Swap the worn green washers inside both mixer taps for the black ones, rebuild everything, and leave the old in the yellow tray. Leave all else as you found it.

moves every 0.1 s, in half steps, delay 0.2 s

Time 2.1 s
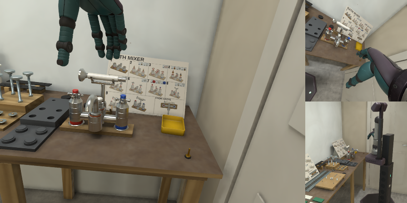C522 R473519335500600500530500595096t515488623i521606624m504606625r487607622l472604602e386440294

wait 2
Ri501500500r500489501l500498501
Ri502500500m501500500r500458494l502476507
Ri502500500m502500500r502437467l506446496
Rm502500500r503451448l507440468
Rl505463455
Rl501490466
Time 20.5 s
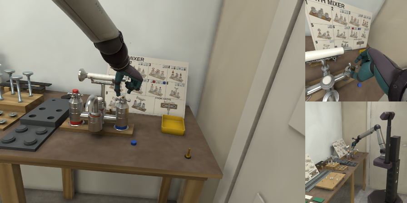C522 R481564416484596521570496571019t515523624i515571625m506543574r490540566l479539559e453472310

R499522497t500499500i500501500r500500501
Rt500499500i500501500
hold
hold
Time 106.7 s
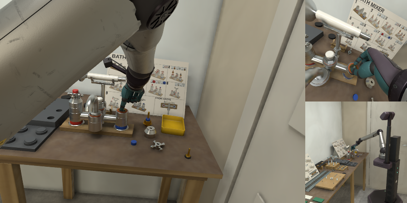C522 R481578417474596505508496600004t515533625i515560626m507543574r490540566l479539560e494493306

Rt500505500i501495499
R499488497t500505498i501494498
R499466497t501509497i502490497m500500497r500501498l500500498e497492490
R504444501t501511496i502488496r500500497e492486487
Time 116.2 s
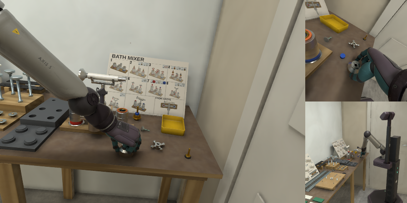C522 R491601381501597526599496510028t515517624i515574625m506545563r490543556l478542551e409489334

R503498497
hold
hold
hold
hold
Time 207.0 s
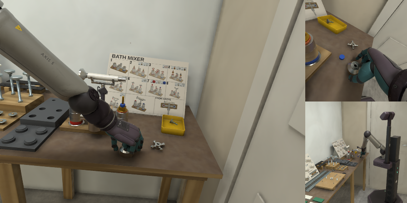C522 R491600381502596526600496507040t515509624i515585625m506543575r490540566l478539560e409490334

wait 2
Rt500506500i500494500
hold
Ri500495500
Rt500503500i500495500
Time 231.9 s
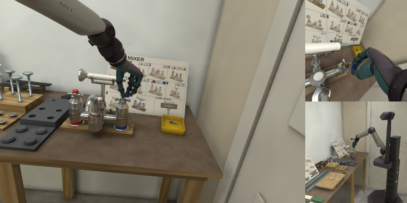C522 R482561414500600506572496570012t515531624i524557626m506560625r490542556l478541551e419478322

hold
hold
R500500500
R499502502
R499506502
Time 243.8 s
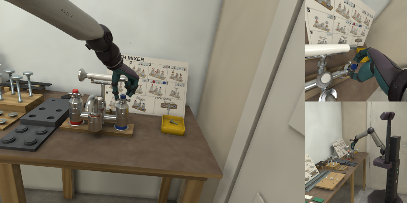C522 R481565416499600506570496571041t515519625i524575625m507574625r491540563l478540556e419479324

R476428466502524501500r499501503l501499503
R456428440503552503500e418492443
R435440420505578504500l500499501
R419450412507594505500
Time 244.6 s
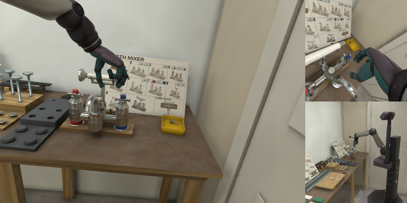C522 R466551402501599511597497525040t515519624i524574625m507574625r490540566l478539559e393483312

R382524541507604498500
R395542569507602498500
R412552581505594498500
R428552576503582499500
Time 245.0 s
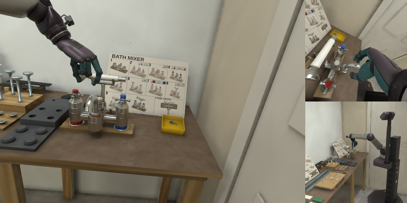C522 R447551403508599513595496470040t515519624i524574625m507574625r490540566l478539559e381500323

R450542557502560501500
R472526532500536500500
hold
R497504503499506502500
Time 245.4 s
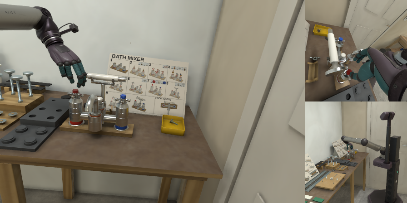C522 R436558415515598511574496433040t515519624i524574625m507574625r490540566l478539559e386514340

hold
hold
hold
R503512499496500505500t500503500i500499500m499499500
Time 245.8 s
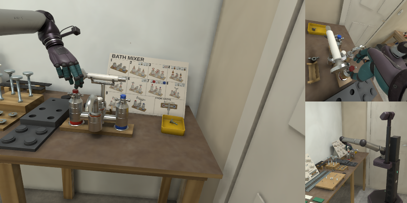C522 R435559416515598509571496430040t515519624i524574625m507574625r490540566l478539559e388515342

R503524499492500510500t500508499i500496499m499496499r500500498l501500499
R504532499487500512500t500503500i500498500m500498500r500500499l501500500
R504530499487500512500t501508498i500495499m500496499r500500498l500500499
R504524499490500509500t500501500i500499500m500499500r500500501l500500501
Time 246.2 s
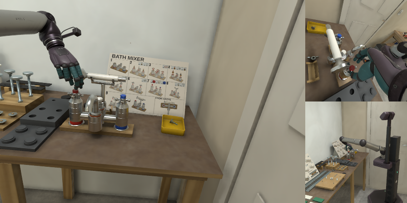C522 R435562416512599507571496430033t515524624i524572625m506572625r490540566l479539559e389516344

R503518497493502508500t500507499i500497500m500496499r500500499l500500499
Rt499496501i500501501m500500501r500500501l500500501
hold
Rt500495501i500501500
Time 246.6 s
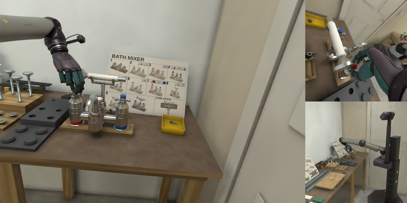C522 R435566416507600501571496430025t515529623i524569625m506569624r490540565l478539558e392518346

hold
Rl501500500
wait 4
R503498497
hold
hold
Rt500506500i500496500m500494500
hold
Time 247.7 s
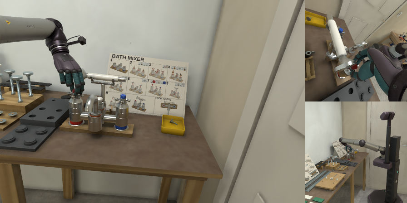C522 R436566416507600501571496430032t515523625i524570625m506570626r490540566l479539559e392518346

Rt500505500i500495500m500494500
R501498498t500505500i500495500m500494500
Ri500495500m500494500
Rt500499500i500495500m500494500
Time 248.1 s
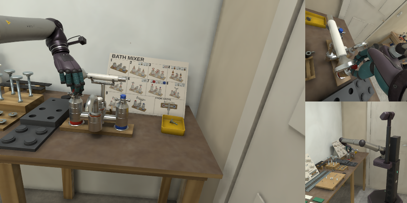C522 R436566416507600501571496430019t515529625i524565625m506563626r490540566l479539559e392518346

Ri500495500m500499499
Ri500495500
hold
Rt501511497i499496498m500494498r500500499l500500499
Rt502519495i498493497m500490497r500500497l500500497
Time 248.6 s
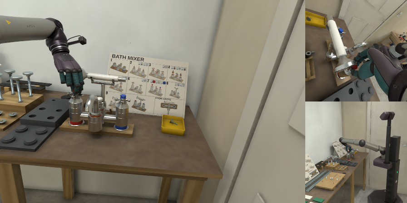C522 R436566416507600501571496430016t515528625i524559626m506560625r490540566l479539559e392518346

Rt502523492i498490496m499488495
R501496496t501518495i498491497m499490496r500500497l501501497
R501494496t501516495i499492497r500500497
R501492496l501501498
Rr500500497l500500498
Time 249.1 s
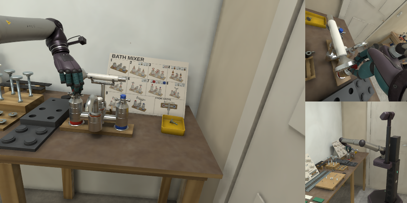C522 R436566416507600501571496430012t515531624i524559625m506559626r490540563l479540556e392518346

R501490496t501519494i498491497m500489495l500500498
Rt501521492i498490496m500488494r500501497l500500498
R501488496t501523492i497489496m499487494l500501498
R501486498t501523491r500501498
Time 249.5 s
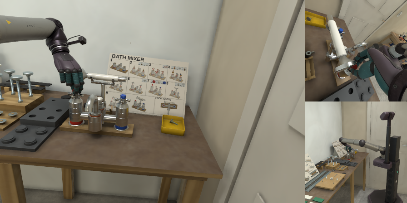C522 R436566416507600501571496430012t515531624i524559625m506559626r490540559l479540553e392518346

R501488498t501520493i498492497m499488494r500501498l500501499
R503490499l500501499
R501488498r500501499
R501484498t501521493i499491497r500502499
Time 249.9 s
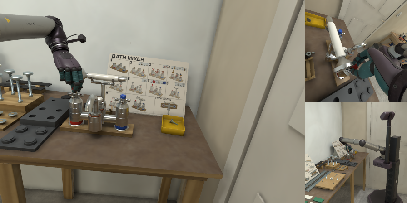C522 R436564416507600501571496430012t515532624i523558625m506559626r490541557l478541551e393517346

R501486498
Rm500487494
R501494496t501522492
Rm499487493
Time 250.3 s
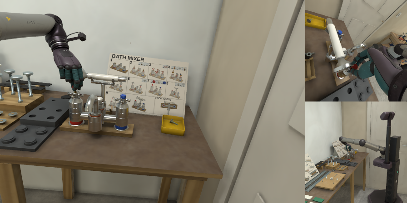C522 R436562416507600501571496430012t515531624i524558625m506559626r490543556l478542551e393516346

Rt502523491m498486493
hold
hold
R502476494500498500500t501520493i498493497m500488494
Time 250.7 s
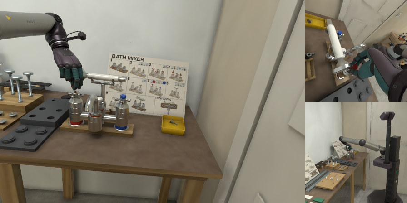C522 R436562416507600501571496430011t515532624i524557625m505559625r490543556l478542551e393516346

R502460488t501517495i498494498m500489495
R503476461500490500500t500516495m500490495e465476462
R503514431500482500500t500515495i499495498
R502558410500476500500t500514495
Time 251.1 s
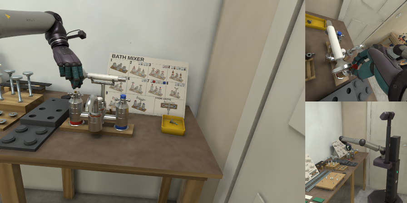C522 R436558415507600501572496430012t515531624i523558625m505559626r490543556l478542551e393514345

R501588401500472500500t500514496
R502610410500470500500t500514496i499496499m501491496
R503624425500468500500t500514496
R502636446500468500500t500514496m500492496
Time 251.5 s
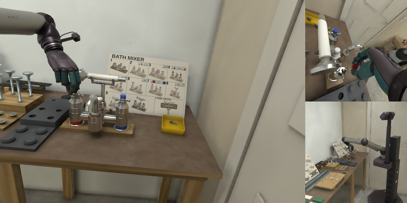C522 R436567403506600502580496440012t515531624i524558625m505558625r490543556l478542551e379510331

R503638463501468498500e452540473
R502628477501476498500
R501610485501484498500t500513496
R501586492
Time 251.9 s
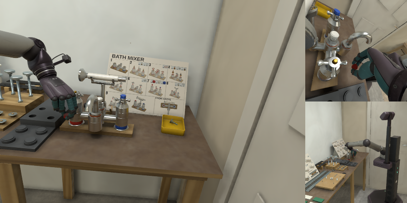C522 R436588395505600503589496454013t515531624i523558625m506559625r490543556l478542551e372514325

R502562494
R501538496t500511497i500497499m500492497
Rt499509498i500498499m500493497
hold
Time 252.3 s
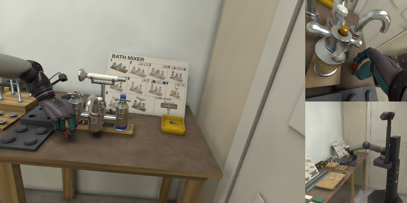C522 R436601394506600503591496459013t515531624i523558625m506559625r490543556l478542551e370520327

hold
Rt500508498m500494497
Rt500503499i500499500m500498499
Rt500499500i500501500m500501500
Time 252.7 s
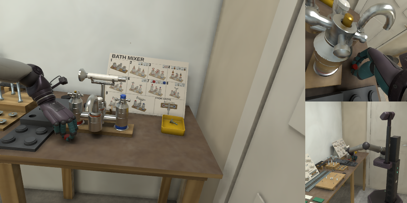C522 R436602394506600504591496459013t515530624i524559625m506559625r490543556l478542551e370520327

Rt500496500i500503500m500503500
Rt500494500i500505500m500505500
Rt500489500i500512500m500512500r500498504l500498504
Rt500488501i500509500m500513500l500499503
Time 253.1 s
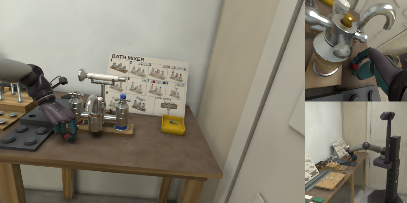C522 R436602394506600504591496459016t515530624i524561625m507561625r490543556l478542551e370520327

Rt500488501m499511500r500498507l501498505
R501498498t500490501m500503500r500500504l500500503
R499482497t500491501m500497500r500500504l500500503
R499462497l500500502
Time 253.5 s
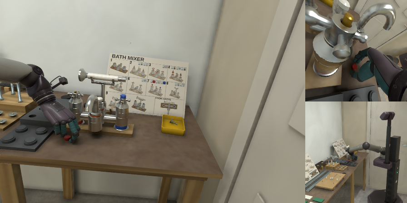C522 R436602394506600504591496458036t515522624i524571625m506575625r490541562l478540555e370520327

R501446498t500499500m500497500r500500502
R501444498t500506500r500500502l500500501
R503460499t500507500l501500501
Rt500506500r500499501
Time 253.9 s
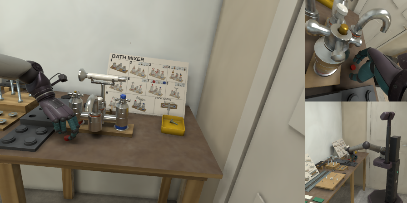C522 R436597394506600503591496459040t515516624i524571625m506571625r490541565l478540558e370516325

hold
Rl500499501
hold
hold
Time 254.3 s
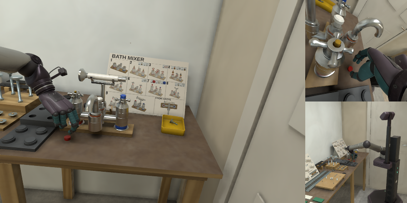C522 R436594394506600503591496459033t515522625i524571625m506571625r490540566l479539559e371515325

Rt500499500i500502501m500499500
Rt499492501i498510502m499492496
Rt499480502i496522502m499481479
Rt500471499i496529498m500475460
Rt501474497i494523496m500484459
Ri495512497m501495476
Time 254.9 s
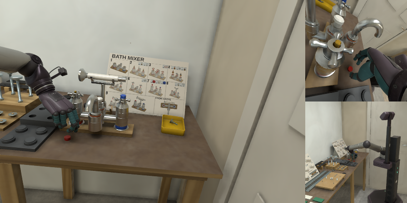C522 R436594394506600503591496459048t514508627i521588628m505555611r490540566l479539560e371515325

Rm501498492
Ri498501500m500499495
hold
R501482498503504499500t500511501i500489501
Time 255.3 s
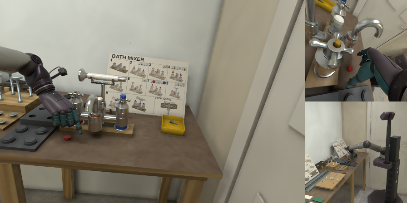C522 R436594394506600503591496459071t515488623i516606624m506543578r490540566l479539560e371515325

R499454496505510498500i500488501
R499420497510516495500t500514501i500487501
R498394499513522494500t500512500i500488500
R499382515513526492500t500513500i500488500
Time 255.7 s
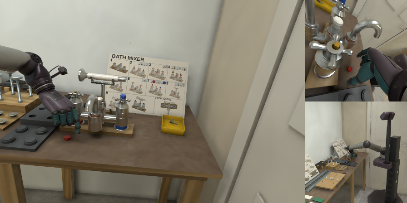C522 R436590394507600504590496456055t515498624i515593625m506543574r490540566l479539560e371513324

R498384535514530490500t500512500i500489500
R499396561514530490500t500511500i500494500
R498414582514530490500t500503500i500496500
R500436591514528490500t500501500i500496500
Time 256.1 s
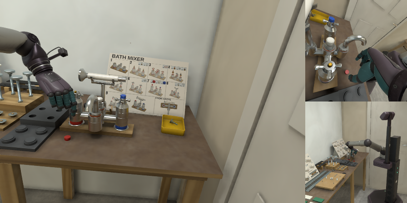C522 R436573397512599511583496444033t515513625i515579626m506543574r490540566l479539560e373510324

R500458591512524491500t500502500
R500478572508516494500t500502500i500497500
R500490542t500508499i500492499m500500498r500500498l500501499
R500496517503504499500t500502500i500497500m501500500r499500500l501500500
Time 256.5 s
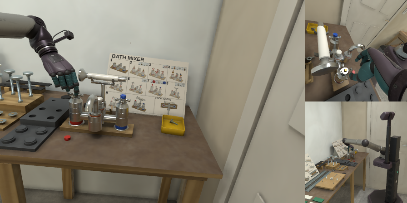C522 R435563411520597515573496432027t515517625i515575626m506543574r490540566l479539560e381515336

Ri500502500m500500501e500512506
Rr500500501l500500501
R503498499
hold
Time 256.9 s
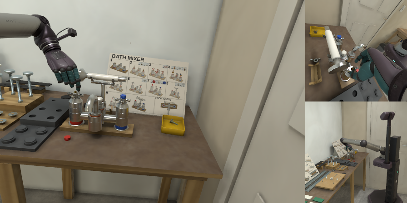C522 R435562415521597515571496430023t515520624i516573625m506543574r490540566l479539560e382517339

hold
R503512499t500503500i500498500
R503526499t500508499i500493499m500500499r500500499l500500498
R503536499t500503500i500498500m500501500r500501500l500500499
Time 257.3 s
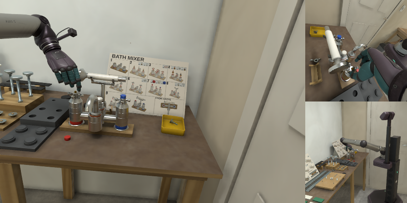C522 R436562415521597516571496430024t515520625i516574625m506543574r490540566l479539560e382517339

R501536498t500506499i500494499m500500499r500500499
R501528498t500501500i500499500m500500501r500500501
R501520496t500505499i500494499m500500499r500500499l501500499
Rt499497501i499501501m500500501r500500501l501500501
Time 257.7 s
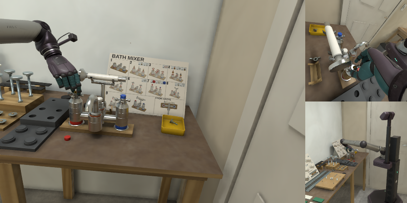C522 R436568416521597516571496430015t515526624i516569625m506543573r490540566l478539559e381519339

hold
Rt500496501l500500501
Rt500498500
hold
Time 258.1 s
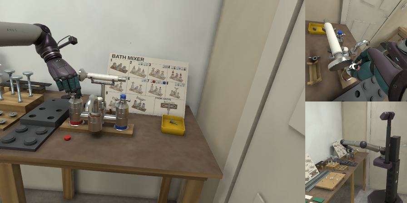C522 R436569415521597516571496430019t515523625i515570626m506543574r490540567l479539560e381520339

hold
Rt500506500i500493500
R501498498
Rt500506500i500493500
Ri501493500
Rt500501499i500497499
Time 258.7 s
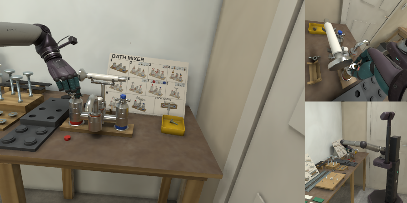C522 R436569415521597516571496430011t515528625i515564626m506543574r490540567l479539560e381520339

Rt501508498i501491497m500500499r500500498l500500499
Rt501516495i502485494m500500497r500500497l500500497
Rt502521493i503482493l501500497
R501494496t502520494m500500497r500500497
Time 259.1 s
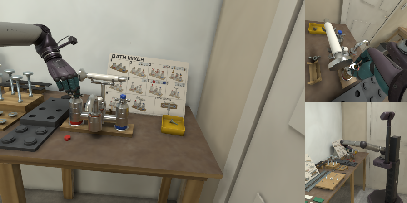C522 R436569415521597516571496430009t515528624i515561625m506543573r490540565l479539558e381520339

R501476496m500500497r500500497l501501498
R501452496m500500497r500500497l500500498
R501430490m500500497r500500497l500500498
R503422473m500500497r500500497l500500498
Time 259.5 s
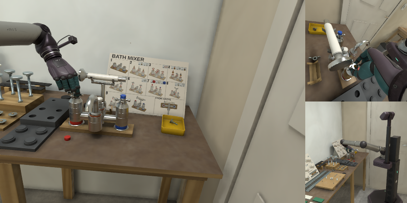C522 R436567415521597516571496430008t515529624i515561625m506544569r490540561l479540555e382519339

R507440439
R509468403m500500497r500501498l500501498
R510504376e437464403
R510534370m500500497r499501498l500501498
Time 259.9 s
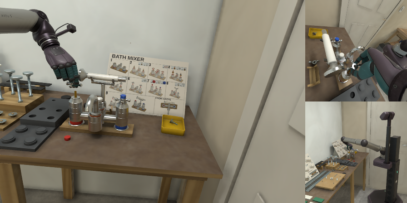C522 R436557409521597516571496430008t515529624i515561625m506544566r491540558l479540553e380512333

R511566381
R508592399
R507612420m500501499r500502499l500501499
R506624434
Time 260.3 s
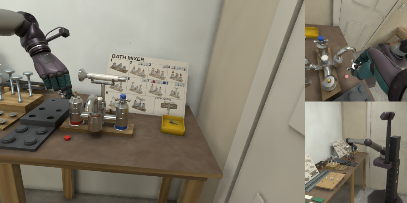C522 R437565390520597516571497430008t515529624i515561625m506544563r490541557l478541551e370509319

R505630444
R505630451
R503618461
R503602473
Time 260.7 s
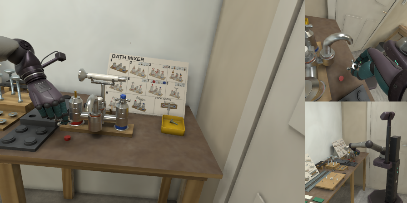C522 R438585381521597516571496430009t515529624i515561625m506545563r490543556l478542550e365515316

R502578484
R503558492
R502536494
hold
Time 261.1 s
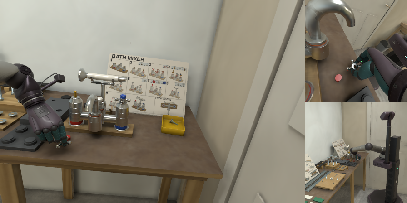C522 R438600378521596516571496430009t515529624i515561625m506545563r490543556l478542550e363521317

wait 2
R501498498
hold
Rt500515496i502487496
Rt500505499i501495499
Rt500499500i500501500
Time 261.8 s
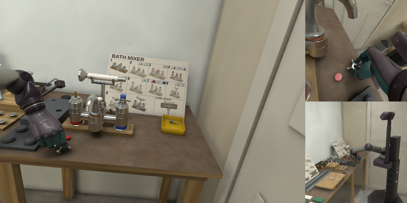C522 R438602378521597516571496430009t515529624i515561625m506545563r490543556l478542550e363522317

Rt500497500i500503500
Rt500495500i500504500
Rt500493500i500508500m500499505r500500503l500498504
Rt500495500m500499504r500499504l500499503
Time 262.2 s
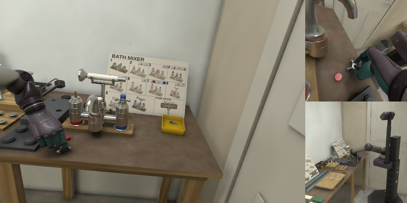C522 R438602378521597516571496430013t515527624i515564626m506545563r490543556l478542550e363522317

Ri500504500m500498507r500498507l501498505
R501496498m500500506r500499504
R501482498m500500506r500501503l500500502e498500495
R501468498t500501500m500501503r500500502l500500502
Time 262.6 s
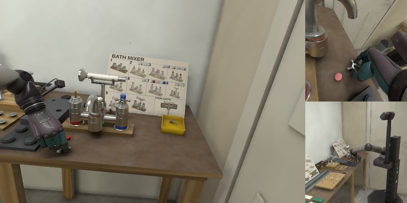C522 R438602378521597516571496430020t515521624i515571626m506543569r490541562l478540555e363522317

R501470498m500500502
Rr500500502l500500502
Rt500501500m500500501r500500502l500500502
R503496499r500499501
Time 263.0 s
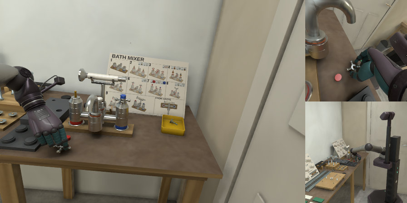C522 R438598378521597516571496430020t515522624i515571626m506543574r490541564l478539558e362521316

Rr500499501
hold
R498496499t500494500i500506500
R480478510500502500500t500482500i500518500
R457456521500504500500
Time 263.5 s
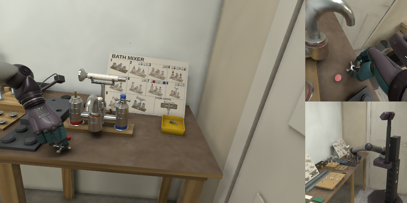C522 R438598378521597516571496430021t515522624i516572626m506543574r490540566l478539559e363521316

R435432532500506500500
R422418540500508500500
R417410549500510500500
R419406556500510500500
